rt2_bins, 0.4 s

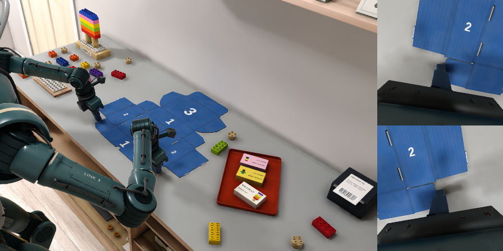R 482 -201 14, 26 0 -97, -1 -100 0, 0. L 489 182 14, 25 0 -97, -1 -100 0, 0. Base. Camera -123 -966 954, 55 57 -61, 73 -68 3

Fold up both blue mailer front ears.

0 128 131 148 142 128 128 255 128 125 147 115 128 129 254 128 128 128
